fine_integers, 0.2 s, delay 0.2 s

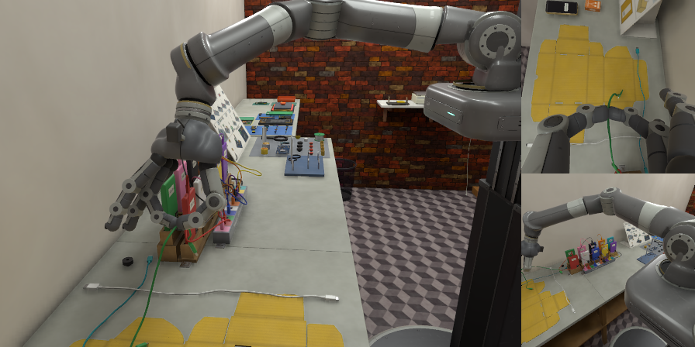R 717 358 1030, 14 45 -88, 98 -17 6, 0, tips 0 -10 160, 30 95 176, 0 8 162, -30 95 176. Base. Camera 583 951 1338, 0 -94 -34, -100 1 -1
71682,35814,103043,-21454,-18338,-5881,0,0,-974,15973,3034,9492,17576,0,809,16184,-3034,9473,17607,0,0,0

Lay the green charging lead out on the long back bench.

68873,29043,105659,-22638,-19556,-3720,11,0,600,14822,3034,9556,17527,0,-1761,14338,-3034,9526,17545,-3,0,-1
